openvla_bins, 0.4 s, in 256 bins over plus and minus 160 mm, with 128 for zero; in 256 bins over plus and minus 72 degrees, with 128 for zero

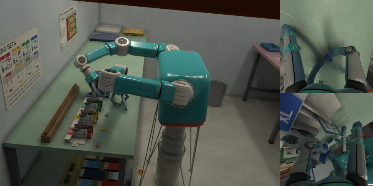R -226 -11 1538, 57 81 13, 80 -52 -30, 0, tips 0 -6 111, 84 0 118, 0 6 110, -75 0 122. L -124 63 1541, -7 88 47, 88 -17 45, 24, tips 0 19 111, 94 0 111, 0 -19 111, -96 0 108. Base. Camera 788, 8 -88 -46

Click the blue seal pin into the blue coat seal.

128 128 128 128 128 128 0 128 128 128 128 128 128 128 128 128 128 128 128 128 134 132 128 128 128 49 128 128 128 128 128 128 128 128 128 128 128 128 128 128 128
